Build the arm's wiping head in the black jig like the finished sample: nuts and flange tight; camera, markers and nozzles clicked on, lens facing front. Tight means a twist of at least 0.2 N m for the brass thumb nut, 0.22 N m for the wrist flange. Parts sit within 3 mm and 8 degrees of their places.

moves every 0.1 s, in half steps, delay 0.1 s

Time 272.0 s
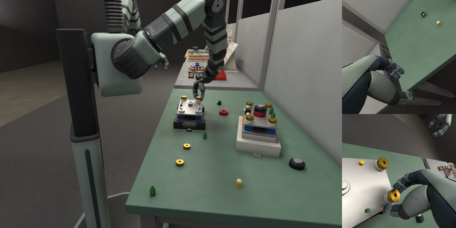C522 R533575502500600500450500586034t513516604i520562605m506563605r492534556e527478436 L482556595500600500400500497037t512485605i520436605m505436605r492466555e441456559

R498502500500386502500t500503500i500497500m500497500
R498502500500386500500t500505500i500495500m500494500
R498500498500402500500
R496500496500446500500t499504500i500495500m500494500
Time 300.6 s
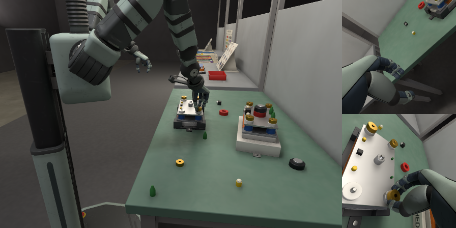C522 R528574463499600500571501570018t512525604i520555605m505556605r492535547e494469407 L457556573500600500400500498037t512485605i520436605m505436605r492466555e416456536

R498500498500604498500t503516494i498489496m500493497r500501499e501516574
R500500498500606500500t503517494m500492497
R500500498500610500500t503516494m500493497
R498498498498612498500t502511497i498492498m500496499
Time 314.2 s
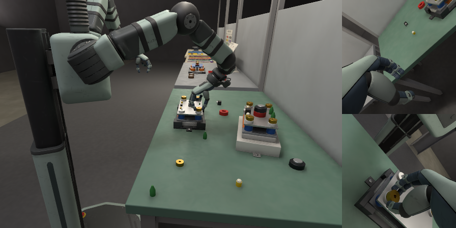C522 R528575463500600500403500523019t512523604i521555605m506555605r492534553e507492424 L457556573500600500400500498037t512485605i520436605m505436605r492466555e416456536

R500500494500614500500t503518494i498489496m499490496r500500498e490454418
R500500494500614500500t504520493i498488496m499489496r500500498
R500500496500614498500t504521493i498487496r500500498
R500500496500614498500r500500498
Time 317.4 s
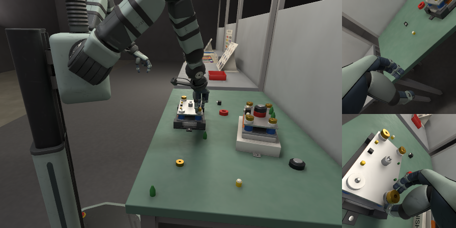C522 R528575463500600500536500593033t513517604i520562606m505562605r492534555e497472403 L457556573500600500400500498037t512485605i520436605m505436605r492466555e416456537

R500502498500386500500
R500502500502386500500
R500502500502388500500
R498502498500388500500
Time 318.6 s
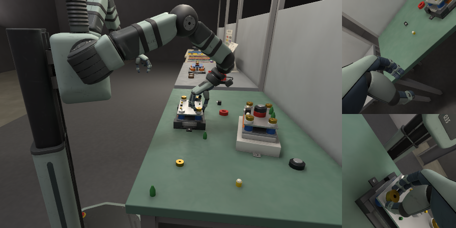C522 R528575463500600500400500497022t513522605i520557606m505556606r492534555e506493428 L457556573500600500400500498037t512485605i520436605m505436605r492466555e416456536

R500502496500518500500t502516495i499490497m500492496r500500497
R498502498500558500500t503522492i498486496m500488495
R498500496500594500500
R498500496500610500500t503521492m499488495r500500498
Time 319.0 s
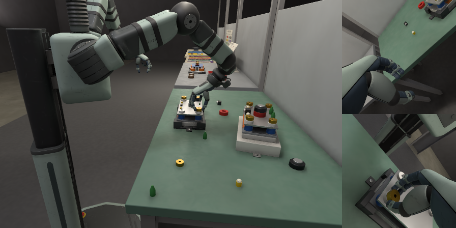C522 R528575463500600500403500524018t512524604i520555605m506555605r492534553e507492424 L457556573500600500400500498037t512485605i520436605m505436605r492466555e416456536

R500500496500614500500r500500498
R500500496500614500500t503520493m499489496r500500498e483454423
R498500496500612498500t503519493i498488496r500500498
R498500498500612498500t503518494m500490496r500500498
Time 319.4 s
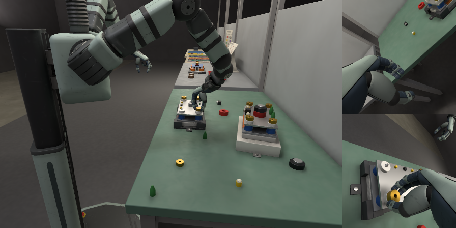C522 R528575463499600500450500587018t512524604i520555605m505555605r492534551e505483409 L457556572500600500400500498037t512485605i520436605m505436605r492466555e416456536

R498500498500612500500t503517495i498489497r500500498
R498500498500612500500t503516495i499490497m500491497r500501498
R498500498500612500500t503515495e470464508
R496500496498610498500t503514496i499491497m500492497
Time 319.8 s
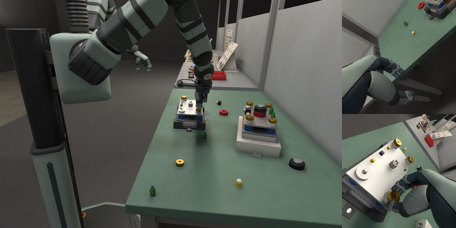C522 R528575463499600500528500596018t512524604i520554605m505555605r492535548e499474401 L457556572500600500400500498037t512485605i520436605m505436605r492466555e416456536

R496500498498606498500t503513496r499501499e472472558
R496502498498604498500e488492559
R496500498500602500500e499510566
R496500498500602500500t504514496i497490497e488510593
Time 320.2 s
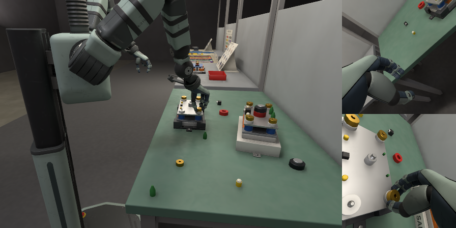C522 R528575463500600500587500550018t512524604i521555605m505555605r491536547e495470410 L457556573500600500400500498037t512485605i520436605m505436605r492466555e416456536

R496500498498604500500
R496500498498606498500t503515495m500491497
R496500500498610498500t502514496i498491497m500493497
R498500498498614498500t500506499i500496499m500497499
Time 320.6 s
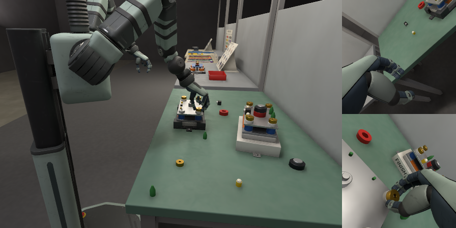C522 R528575463500600500598500478019t514524604i520555605m505554605r491536547e491472431 L457556573500600500400500498037t512485605i520436605m505436605r492466555e416456536

R498500498500612500500t499500500i501500500m500501500
R498500498500576500500i500501500
Rt501500500i500502500m500501500
R498502498500470500500t501499500m500501500
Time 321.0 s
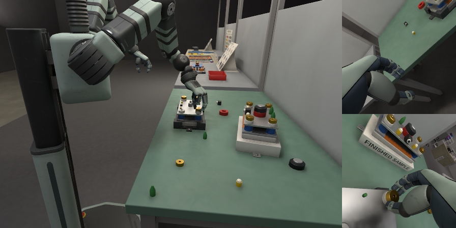C522 R528574463500600500564500424021t512522604i521556606m505556605r491536547e489480444 L457556573500600500400500498037t512485605i520436605m505436605r492466555e416456536

R498502496500420500500t501498500i500503500m500502500e503466458
R498502496502394500500t500494500i500506500m500506500r500499502
R498502496502388502500m500506500r500499504
R498502496500390502500t499497500i500503500m500504500r500499504
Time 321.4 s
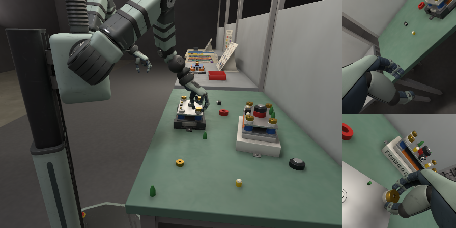C522 R528575463500600500595500470029t513519604i521561606m505560605r491535548e490475437 L457556573500600500400500498037t512485605i520436605m505436605r492466555e416456536

R498502498500392500500r501499505
R500502498502394500500r501499504e517482397
R500502496502396500500i499500500r500499504e502482418
R500498496502398500500r500500502e505492427
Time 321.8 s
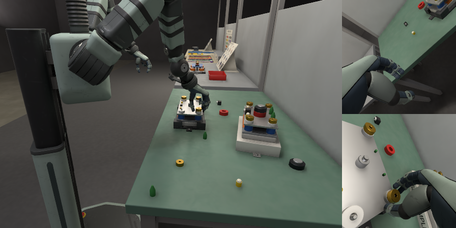C522 R528575463500600499589500545033t512517604i520562606m505562605r492534554e494470417 L457556572500600500400500498037t512485605i520436605m505436605r492466555e416456536

R500498498502398502500
R504500500502396502500
R504504498502390502500
R502504496502386500500
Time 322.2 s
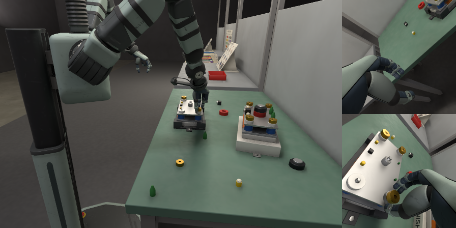C522 R528575463500600500536500593033t512517604i520562606m505562605r492534555e497472403 L457556572500600500400500498037t512485605i520436605m505436605r492466555e416456536

R500502498500386500500
R500500498500388500500
R500502500500388500500
R498502498500386500500
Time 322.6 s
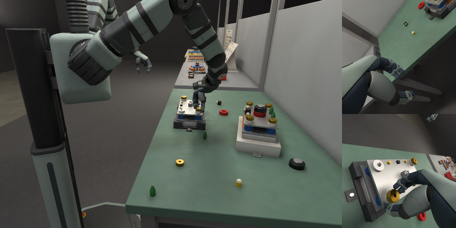C522 R528575463500600500457500590033t512517604i520562606m505562605r492534555e503479404 L457556572500600500400500498037t512485605i520436605m505436605r492466555e416456536

R498502498500388500500
R498502498500388502500t500503500i500497500m500497500
R496502498500388502500t500505500i500494500m500495500
R496502498500404500500t500505500m500495500
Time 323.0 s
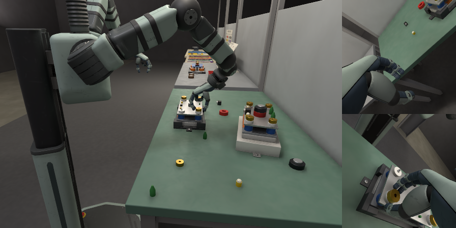C522 R529575463500600500405500530031t513518604i520561606m505561605r492534555e507489419 L457556572500600500400500498037t512485605i520436605m505436605r492466555e416456536

R498502498498446500500t500504500i500494500m500495500
Rt500504500i500497500m500495500
Rt500502499i500497499m500498499
Rt501511497i499493498m500495498r500500499
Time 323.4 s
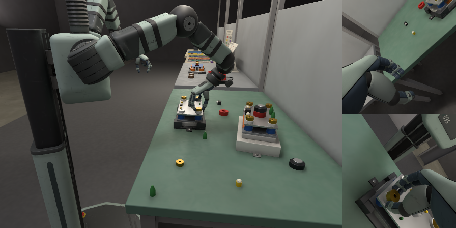C522 R528575463500600500400500496022t512522605i520557606m505556606r492534555e506494428 L457556573500600500400500498037t512485605i520436605m505436605r492466555e416456536

R500502496500516500500t502520493i499489496m500491495r500500497
R498500498500556500500t503522492i499488496m500489495
R498500496500590498500t503522492i498487496m500488495
R498500496502604498500m500489496r500500498
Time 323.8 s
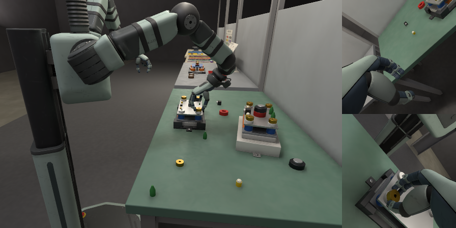C522 R528575463500600499403500522018t512524604i520555605m505555605r492534552e507492425 L457556573500600500400500498037t512485605i520436605m505436605r492466555e416456536

R498498496502604500500r500500498
R498500496500606500500t504521492r500500498e487458425
R498500496500606500500
R498500496500606500500t505520493r500500498
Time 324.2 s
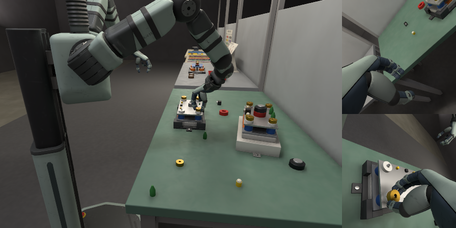C522 R528575463500600500444500583018t512524604i519556605m506555605r492534550e505483410 L457556572500600500400500498037t512485605i520436605m505436605r492466555e416456536

R498500498500604500500
R496500498500604500500
R496500498500606498500t503519493i499489496m499491496r500501498
R496500498500606498500t503519494i499489497
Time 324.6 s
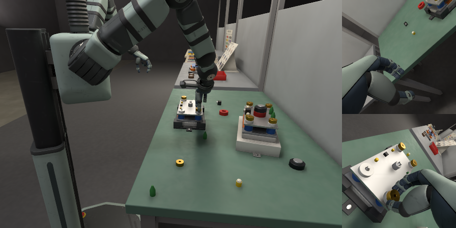C522 R528575463499600500517500599019t513524604i519556605m506555605r492534549e500476401 L457556572500600500400500498037t512485605i520436605m505436605r492466555e416456536

R496498498498604500500m499491497
R496500498498602500500r500501499e467470572
R494500498500600498500t502518494e483490569
R496500498500600498500t502516495m500491497r500501500e488504579
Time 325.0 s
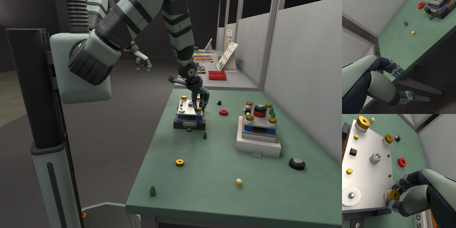C522 R528575463499600500579501561018t513525604i520556605m505555605r492535547e494469410 L457556573500600500400500498037t512485605i520436605m505436605r492466555e416456536

R496500498500602500500t502515495i498489497
R498500500498604500500t502514496i498490497m500492497
R498500500498606498500t501510497i499493498m500495498
R498500500500606498500t500503499i500498499m500499499
